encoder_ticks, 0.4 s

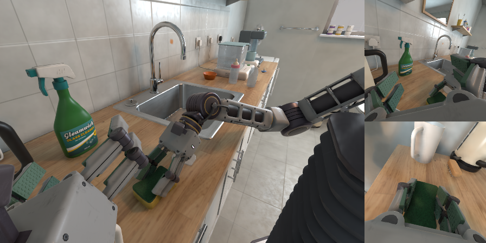R joints 38 3 -49 89 -124 60 -27, 549 237 200, 15 81 -56, 98 -18 0, 51. L joints 1 26 30 117 -84 71 -21, 551 359 376, 69 -72 -7, -63 -64 44, 112. Torso joints 355. Camera 353 451 532, 42 -75 -51, -86 -50 2
2478,2084,1489,3065,639,2734,1735,51,2057,2341,2392,3384,1094,2851,1809,112,355

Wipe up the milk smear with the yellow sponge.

2481,2086,1490,3071,639,2740,1741,44,2057,2341,2391,3384,1094,2851,1809,112,355
